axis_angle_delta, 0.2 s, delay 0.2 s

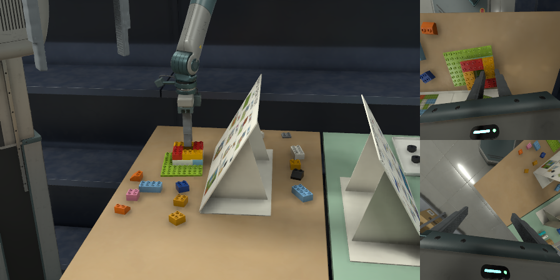R 714 -5 1376, 0 0 -100, 0 100 0, 128. L 137 533 878, 0 0 -100, -81 58 0, 28. Base. Camera 1545 -321 1604, -76 51 -40, 56 83 -2

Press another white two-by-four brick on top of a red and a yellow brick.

right position: 0.0 0.0 0.0; rotation: 0.78 -0.62 0.09 0.1
left position: 0.0 0.6 4.1; rotation: -0.03 0.02 1.00 2.8
base: 0.0 0.0 0.0
